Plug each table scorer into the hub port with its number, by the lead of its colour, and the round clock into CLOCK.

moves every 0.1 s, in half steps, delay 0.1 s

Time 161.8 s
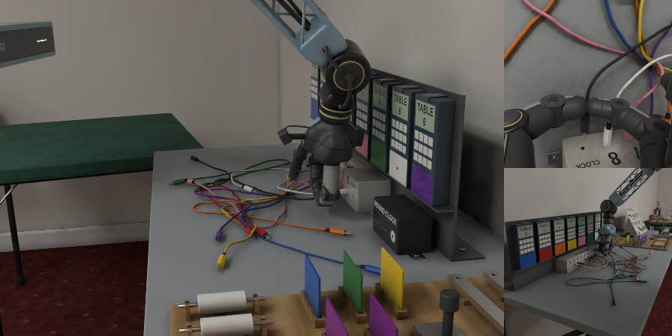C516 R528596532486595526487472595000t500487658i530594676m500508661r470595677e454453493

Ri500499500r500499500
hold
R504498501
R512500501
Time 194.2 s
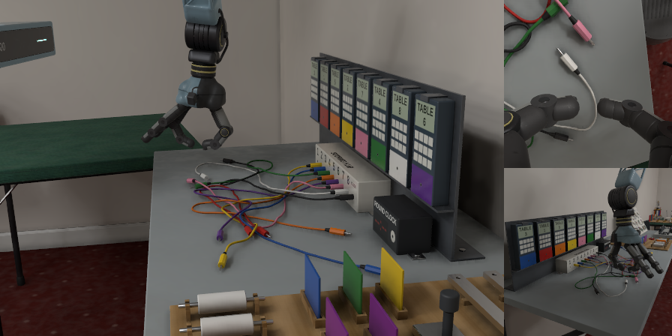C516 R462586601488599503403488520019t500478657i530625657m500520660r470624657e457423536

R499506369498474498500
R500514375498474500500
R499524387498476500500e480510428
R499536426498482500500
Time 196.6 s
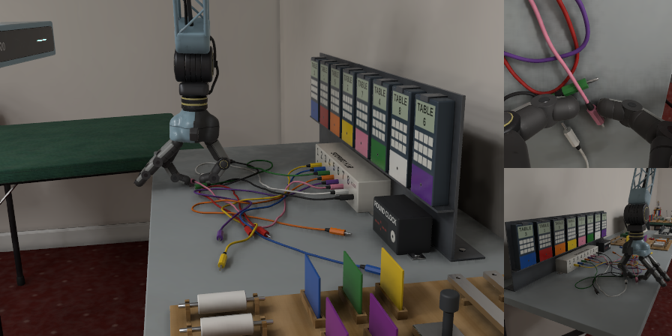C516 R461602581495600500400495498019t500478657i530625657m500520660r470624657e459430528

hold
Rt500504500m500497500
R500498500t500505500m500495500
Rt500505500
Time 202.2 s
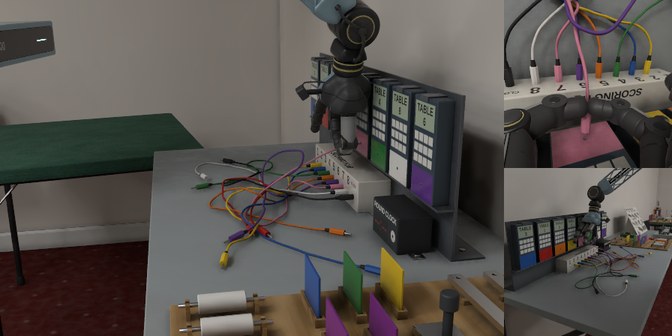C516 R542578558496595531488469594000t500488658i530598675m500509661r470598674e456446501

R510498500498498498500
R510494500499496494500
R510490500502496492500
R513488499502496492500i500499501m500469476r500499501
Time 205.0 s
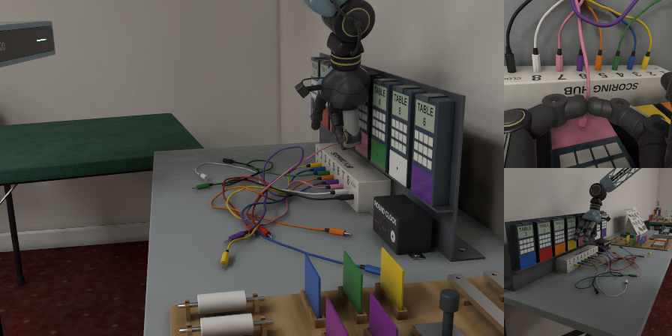C516 R543574558502595532481469593000t500488661i530595676m500508662r470595676e454443498

R478488497
R460490496500500500500
R450494493499502504500
R460504496498504510500t500524482m500468474
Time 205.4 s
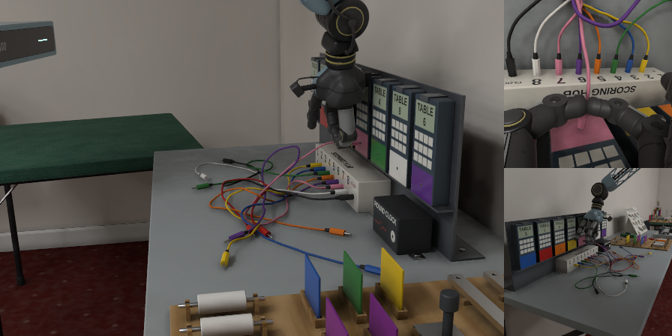C516 R539574558502595532482469593000t500488661i530595676m500507662r470595676e452440497

R492516500497506512500
R503520505498504512500
Rt500520485i500498501m500471478r500498501
Rt500517487i500494502m500476482r500494502
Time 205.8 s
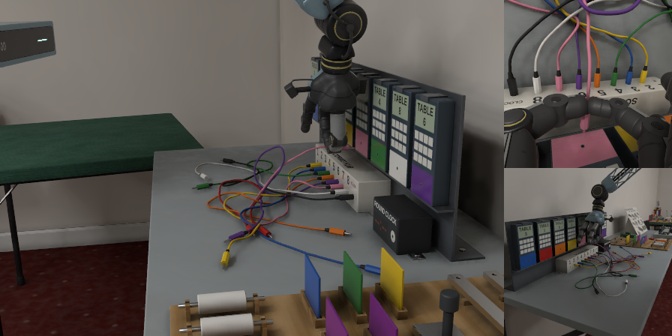C516 R536576557497595530487470594000t500489661i530595676m500507662r470594676e453441499

Rt500514490m500481487
Rt500513491i500498501m500482488r500498501
Ri500502499r500502499
R504496499
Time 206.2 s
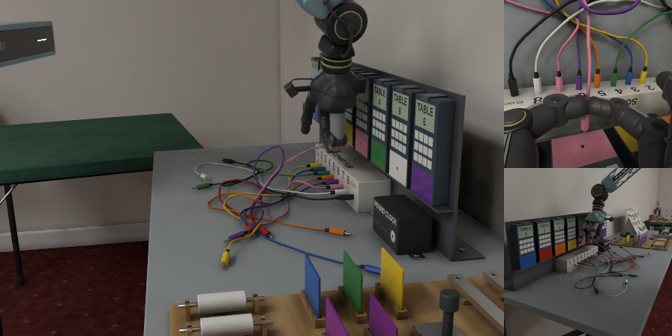C516 R536576557497595530487470594000t500489661i530590678m500507663r470590678e453441499

R517490497i500503499r500503499
R525486497
R520492500
R514502501
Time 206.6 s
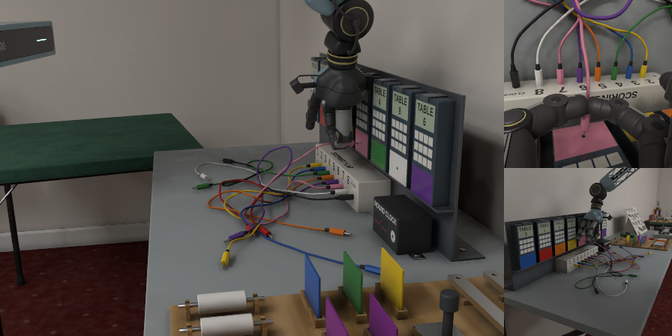C516 R540574557497595530487470594000t500489661i530594677m500507663r470593677e454441500

R510508502
R510508502
R509504504
R508500502500500498500t500515490i500501499m500478485r500501500
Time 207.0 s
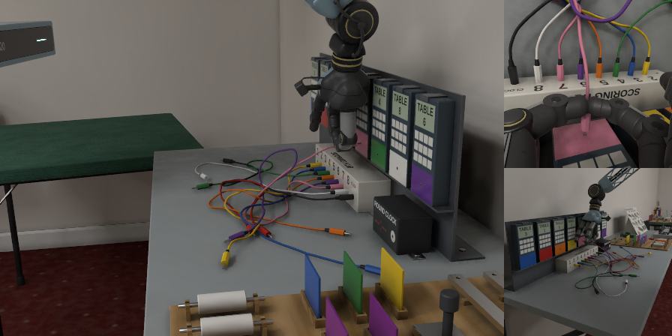C516 R541575557496595530487470594000t500489661i530594677m500508663r470594677e455444501

R508498502502500492500t500517488m500475482
R506500501503500486500t500519486m500473479
R508500502504500482500t500520485m500470476
R510498502503500484500t500522483m500468473
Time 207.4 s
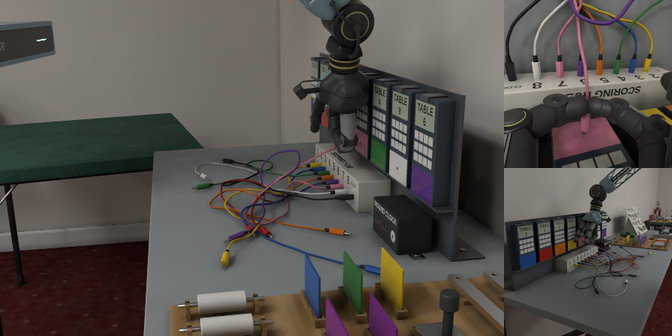C516 R542576558502595531485469594000t500489661i530595676m500508663r470595677e454443500

R510498500502500490500t500523482m500467472
hold
hold
hold
R510492502
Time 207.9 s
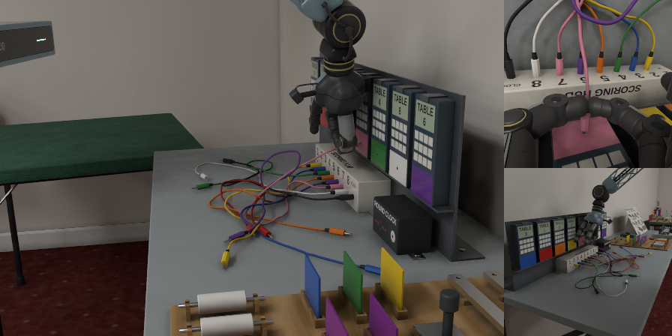C516 R542576558506594532483469594000t500489661i530595676m500508663r470595677e453442497

R508490502501498496500
R508488502
R510486502
R512486501
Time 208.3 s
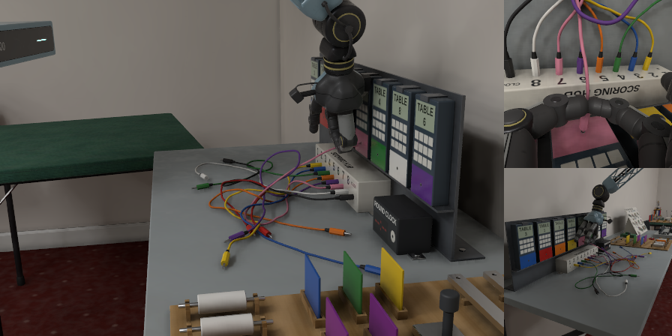C516 R542576558506594533482469593000t500489661i530595676m500508663r470595677e452442497

R512486501
R513486499
R515488499
R515488499
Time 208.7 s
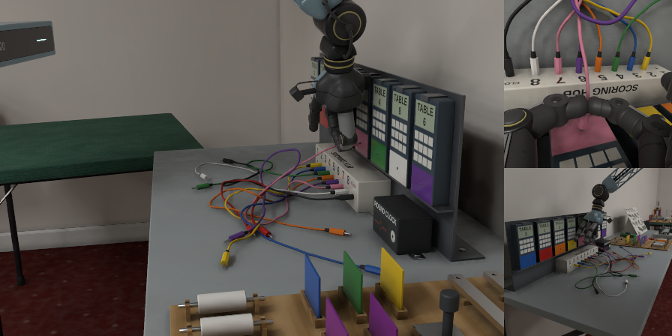C516 R542575558506594533482469593000t500489661i530595676m500508663r470595677e452441497

hold
hold
hold
R512492501
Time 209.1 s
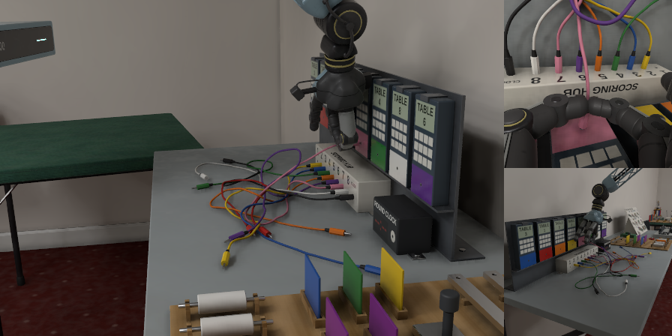C516 R542575558506594533482469593000t500489661i530595676m500508663r470595677e452441497

hold
R508490500
R498490500
R486490497
R470490496
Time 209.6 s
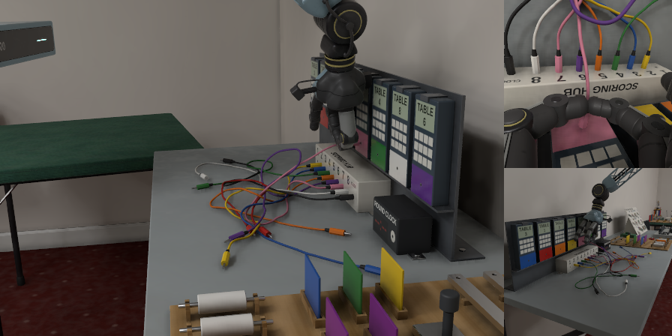C516 R542574558506594533482469593000t500489661i530595676m500508663r470595677e452441497

R460492494
R466500495500504500500t500520484i500501500m500470476r500501499
R484508497t500518487m500473480
R494508499t500515489i500499501m500478484r500499500
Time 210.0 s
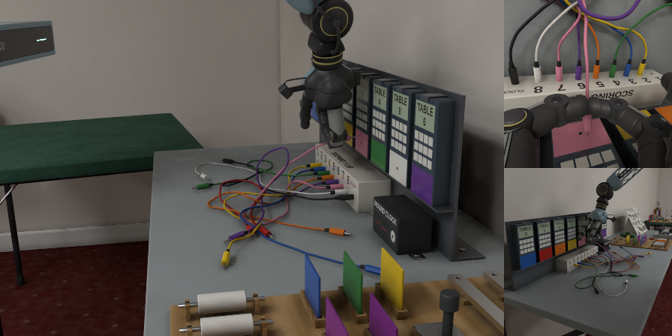C516 R536573557508594533483469594000t500490661i530595676m500507663r470595677e449436495

R498502500500500502500t500512491m500482488
Rt500510493i500501499m500486491r500502499
Rt500507495i500506497m500490494r500506497
Ri500511494m500491494r500512494
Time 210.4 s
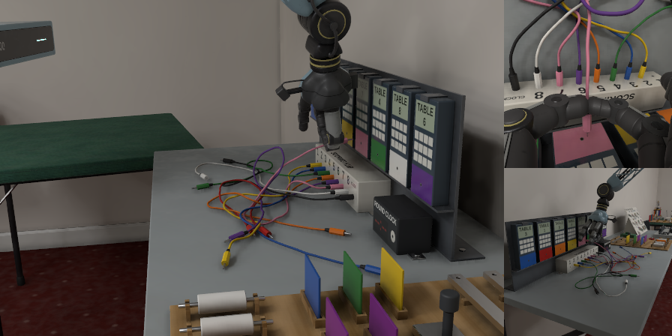C516 R535574557507594532484469594000t500490661i530595676m500507663r470594676e449436495

Ri500513493r500513493
R511504498i500511494r500511494
R524508495i500508495r500508495
R525510497
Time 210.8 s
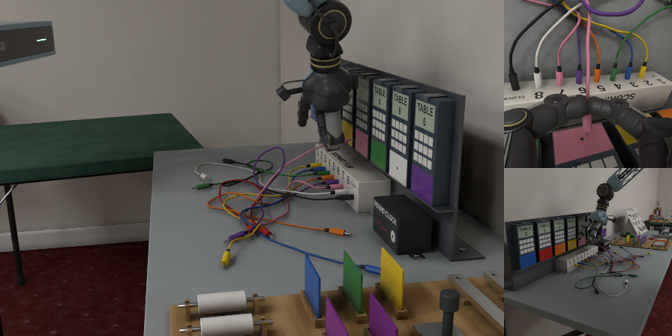C516 R536575557507594532484469594000t500490660i530608669m500508663r470608669e449437495

R516510501
R511506504i500502499r500502499
R511506504
R510504502
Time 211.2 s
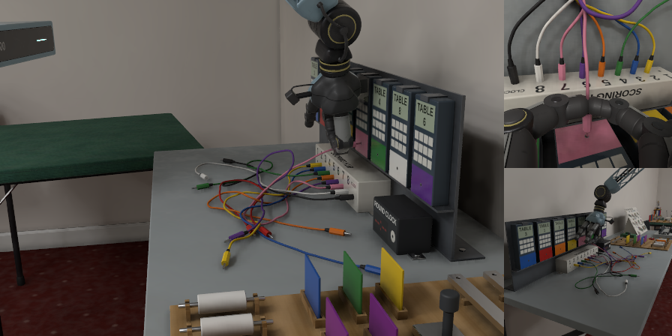C516 R540577557507594532484469594000t500490660i530612666m500508663r470613666e452441496

R508502502
R508496502i500501499r500500499
R510494502500500502500r500501499
R510492502499500504500i500502498m500489494
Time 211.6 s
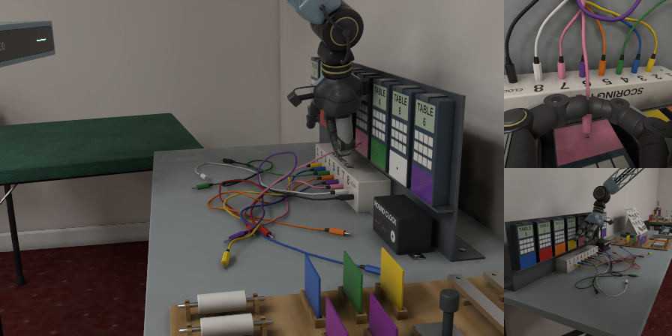C516 R541578557507594532484469594000t500490660i530613666m500508663r470613666e452442497

R511490504499498504500i500501499m500488493
R511488504499498504500t500508495
R512490502499498504500t500509494m500487492
R510490500i500499501m500486491r500499501
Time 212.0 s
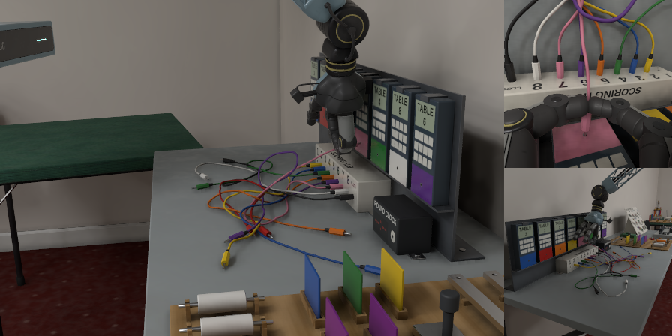C516 R542577558503595532484469594000t500489661i530615665m500509663r470615665e454443498

Rt500510493m500485491
hold
Rt500511493i500498501m500484490r500498501
Rt500511492i500498501m500483489r500498501
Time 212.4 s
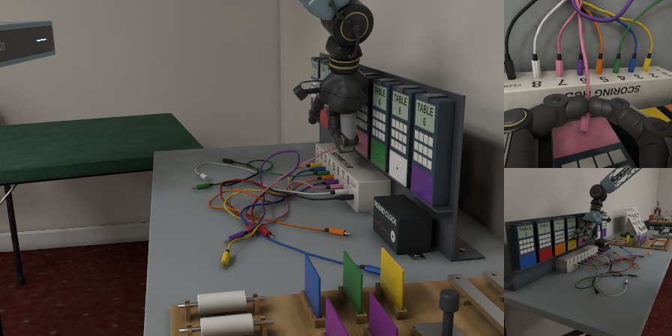C516 R542576558501595532484469594000t500489661i530614665m500508663r470614665e454443499

hold
R510496502501498496500t500512491i500499501m500481488r500499501
R516494503502494490500
R526492503502492488500t500513491i500498502m500480487r500498502
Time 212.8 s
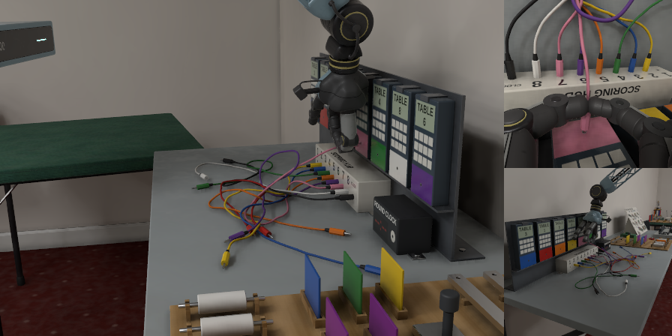C516 R542576558502595532484469594000t500489661i530612667m500509663r470612667e454443499

R536490504502492488500e502516492
R536492506t500515490i500497502m500478486r500498501
R529492506501498494500
Rt500516489i500498501m500477485
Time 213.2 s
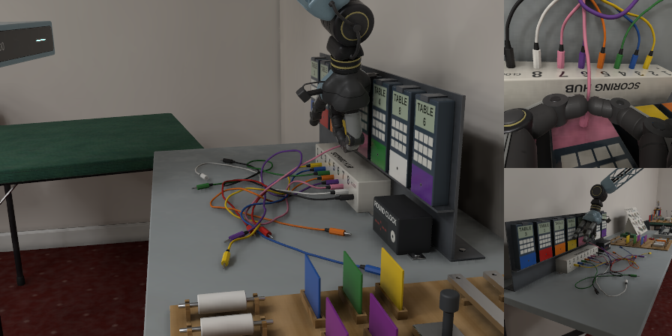C516 R544575558505594533478469592000t500488662i530610668m500509663r470610668e453445497

R525494507t500517488i500498501m500476484r500498501
hold
Ri500498501m500475483r500497502
hold
R518494504t500518487i500498501m500474482r500497502
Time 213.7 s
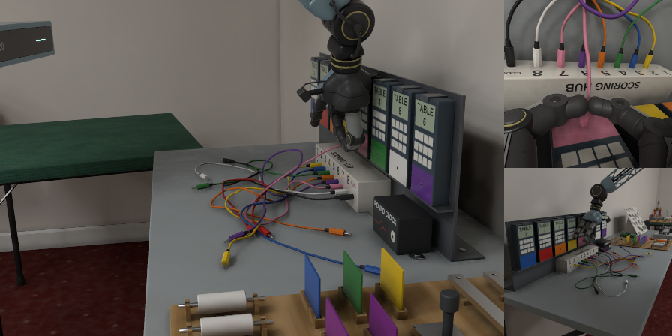C516 R545575558505594533477469592000t500488662i530607670m500509663r470608670e454445497

R506496501i500498501m500473481
R500498500t500519486i500498501m500473480r500497501
R498498500i500498501m500472480
R498496500t500516488i500502499m500477483r500502499
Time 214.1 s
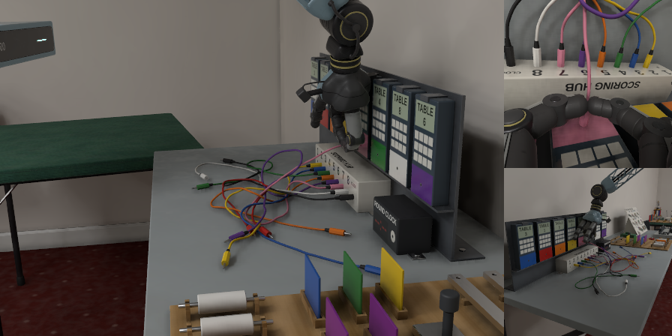C516 R545575558506594533477469592000t500488662i530605671m500509663r470604672e453444496

Rt500504493i500511493m500492491r500511493
Rt500493497i500519487m500506496r500516490
Rt500491496i500517487m500510497r500516489
R498494500t500491498m500512500r500512491
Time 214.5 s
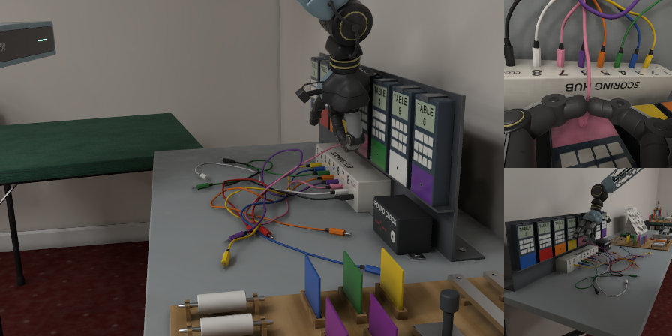C516 R544575558506594533477469592000t500486660i530614665m500509660r470613666e453444496

R498494500t500495499m500507501
R494488499
R488482498
R484478499i500501500
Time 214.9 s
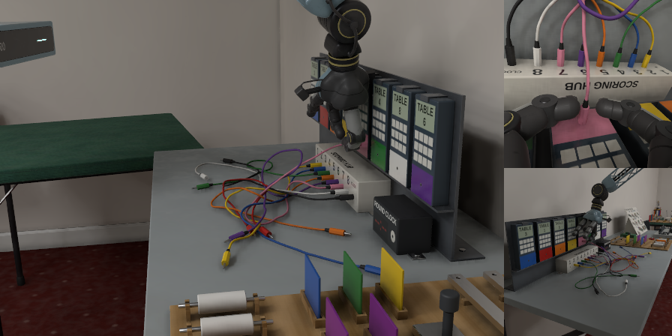C516 R544573557507594533477469592017t500479657i530624657m500519660r470624658e452443496

R482482498
R486490499
hold
hold
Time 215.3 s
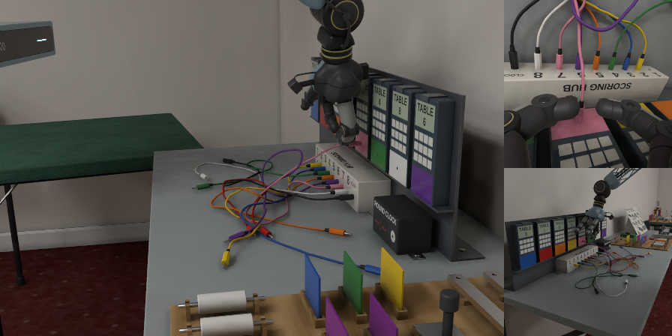C516 R541570557507594533477469592017t500479657i530625656m500519660r470625657e450438494

R500500500t500501500
hold
R490502490498508500500
R477506475496520501500
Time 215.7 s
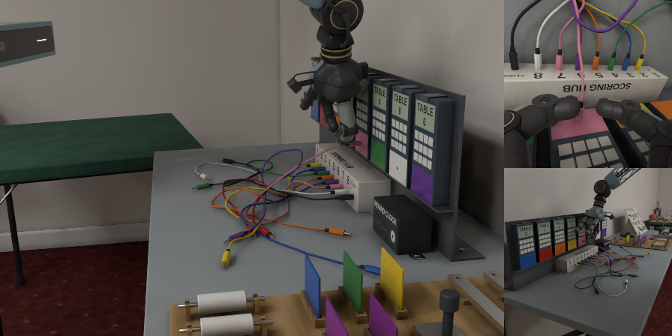C516 R540570557507594533477469592016t500479657i530625657m500519660r470625657e449438494

R456512450493538503500
R434520427493556505500
R419524409491570506500
R414526404490574508500
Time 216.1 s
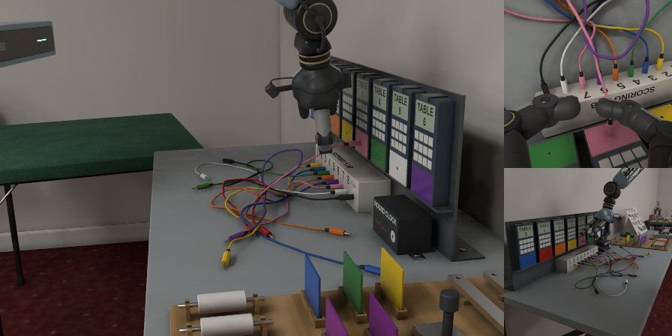C516 R530573545514596526508473596016t500479657i530625657m500519660r470625657e445428495

R414524404490576508500
R414526404492576510500
R415526402493576513500
R416528402495576513500
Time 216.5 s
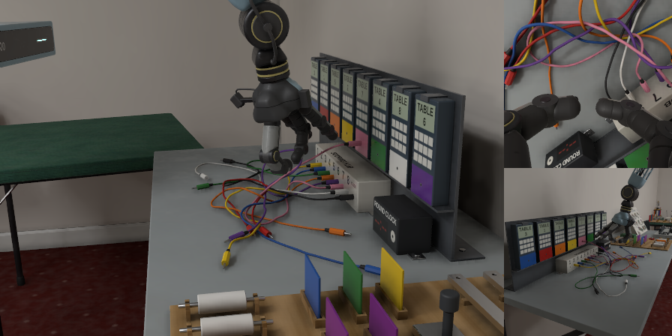C516 R512579524518598511559480578016t500479657i530625657m500519660r470625657e440413505

R416528402497576514500
R416526402497576514500
R421532410499574514500
R432544418501572515500
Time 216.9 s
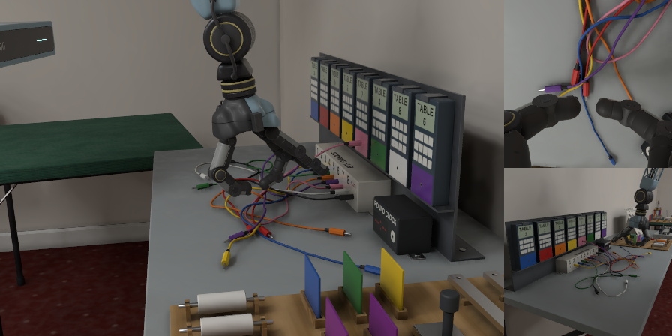C516 R494584503512599501593488534016t500479657i530625657m500519660r470625657e440409509

R451550441502558511500
R476548468503538507500
R491534492501520504500
hold
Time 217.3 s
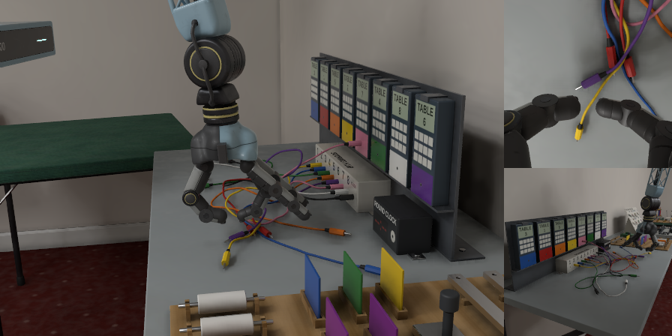C516 R486594493506600500600494498016t500479657i530625657m500519660r470625657e443415506

R500502502
hold
hold
R498496489500502500500
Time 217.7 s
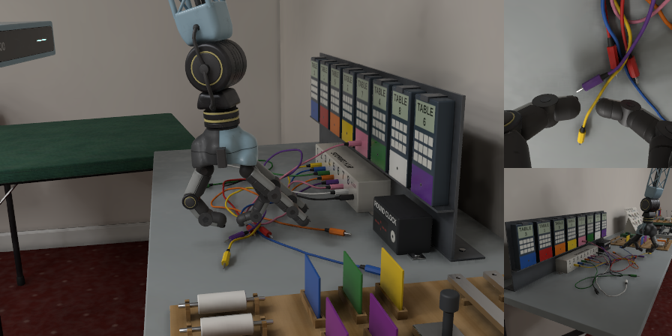C516 R486595493505600500600495496016t500479657i530625657m500519660r470625657e444417506

R498490473500504500500
R495482446500508500500
R495476427500512500500
R495490436500512500500
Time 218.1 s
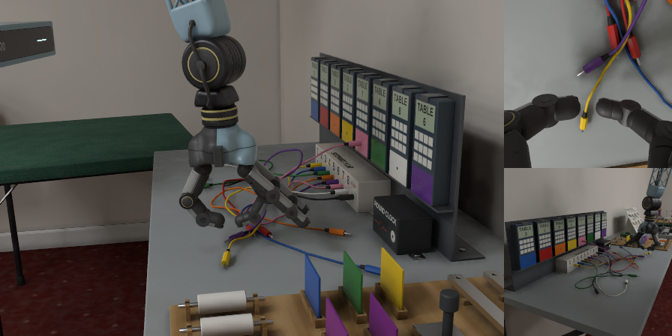C516 R485592485505600499600495492016t500479657i530625657m500519660r470625657e442416503

R496516460
R500538482500502500500
R501544494
R498542500
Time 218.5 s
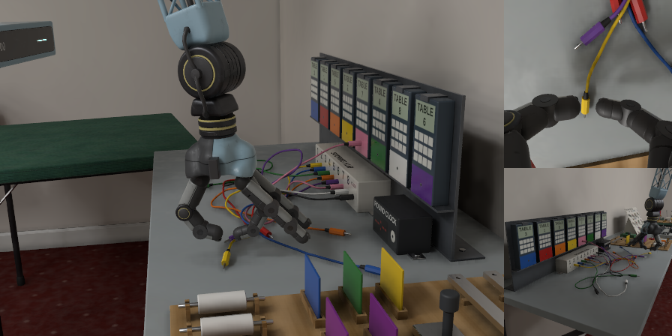C516 R485596478505600500599495488016t500479657i530625657m500519660r470625657e440419497

R500538500
R500524500
R500510500
hold
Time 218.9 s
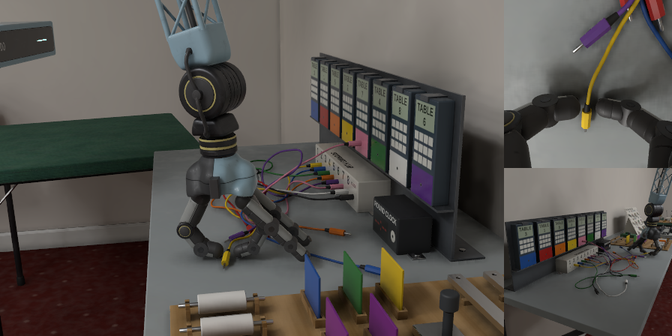C516 R484603477505600499599495488016t500479657i530625657m500519660r470625657e443425495

hold
Rm500499500
R500498500t500504500m500496500
Rm500495500
Rt500504500m500495500
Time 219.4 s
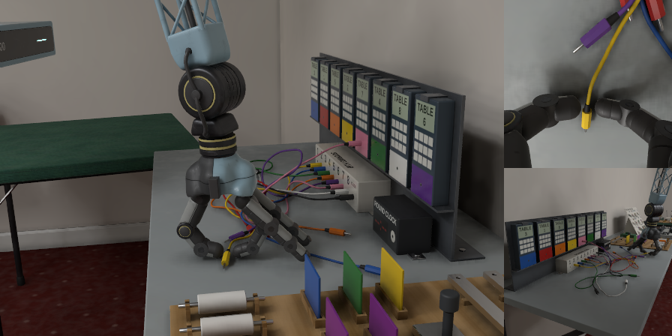C516 R484603478505600499599495488013t500481657i530625657m500517660r470625657e443425495

Rt500504500m500495500
Rm500495500
R498496500t500503500m500495500
R498494500t500501499m500496498
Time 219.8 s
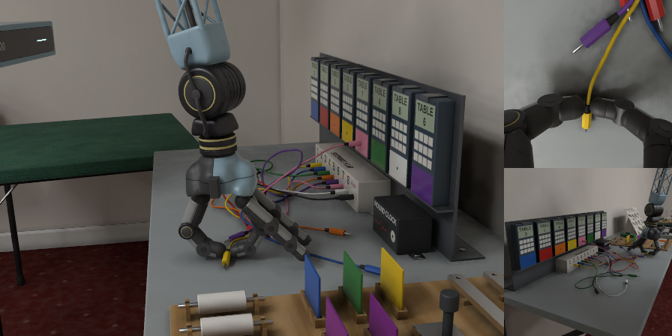C516 R484603478505600499599495488004t500484658i530625657m500512661r470625657e443425495

R500488500500500498500t500507495i500496503m500487491r500497503
R500482502499500496500t500515491i500493506m500476484r500493506
R500472502499500494500t500516490i500492506m500475482r500493506
R500464502498500491500t500513493i500492506m500480487r500492506
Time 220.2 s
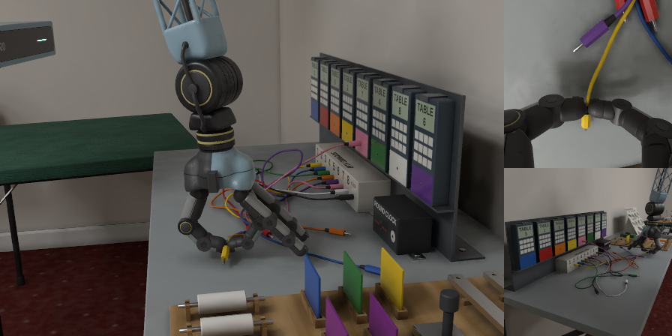C516 R484600478507600499599493488000t500486656i530620661m500509659r470620661e442423495

R498466502498500489500t500509495i500492506m500485491r500492506
R499472504500500492500t500507496i500492505m500487493r500492506
R499484504501500496500t500508496i500492505r500492505
R502494500500500498500i500492505m500486492r500492505
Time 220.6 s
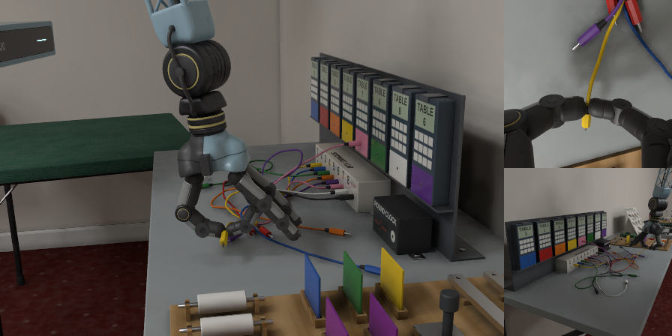C516 R484593478513599498598487488000t500486657i530610668m500510659r470611668e437416495

Ri500492505r500493504
R498500500i500492505r500493504
Ri500492504r500494503
hold
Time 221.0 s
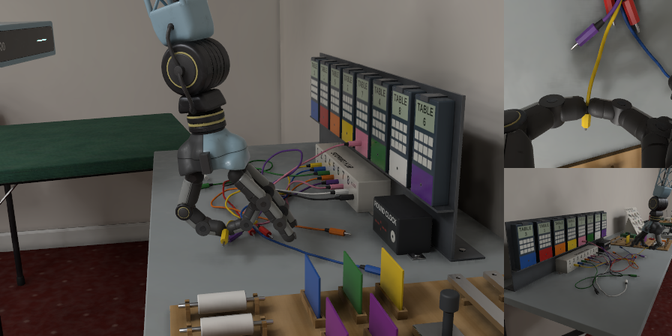C516 R484593478514599498598486488000t500486657i530601674m500510660r470602673e437416494

R501502506r500496502
R505506515500498502500i500497501r500496502
R506512522500496502500
R506520522500496502500
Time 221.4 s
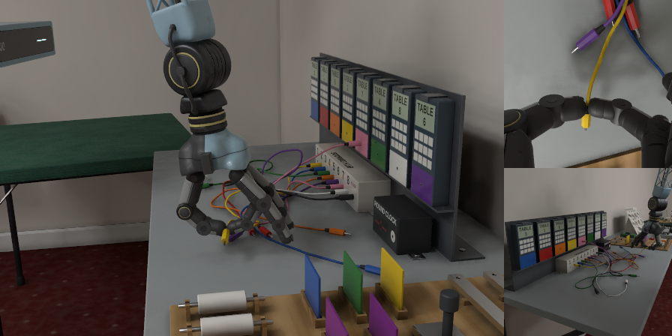C516 R485594480513599498599487489000t500486657i530595676m500510660r470597675e437416495

R504526517500496500500
R503528513
R502530509500498500500
R502528502
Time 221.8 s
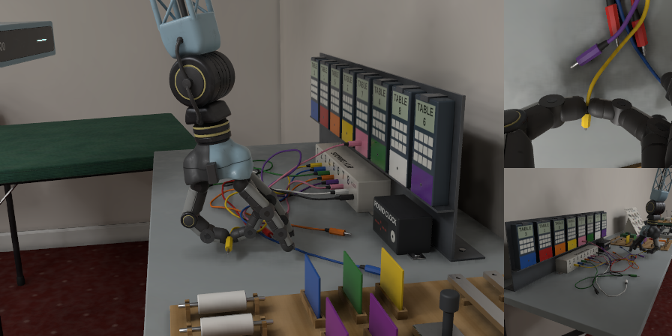C516 R485599484513599498599487491000t500486657i530595676m500510660r470596676e441420497

R502520500t500507496i500503499m500488493r500501499
Rt500501499i500514493m500497497r500513493
Rt500494501i500521488m500507500r500521487
R500502500t500491501i500525483m500511501r500521486
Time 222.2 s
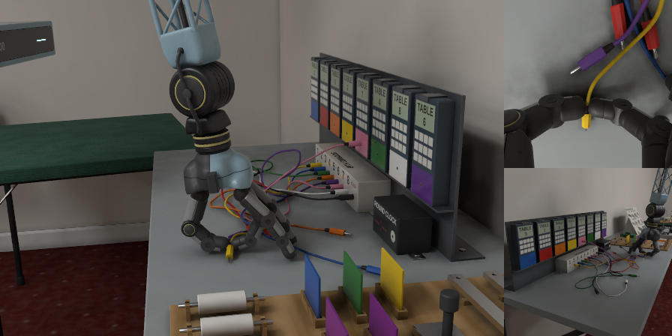C516 R486603484513599499599487491002t500485657i530603673m500510660r470603673e443423496

Rt500491502i500516489m500511501r500516489
Rt500495500i500510492m500507500r500511491
Rt500496500m500502500
Ri500502498
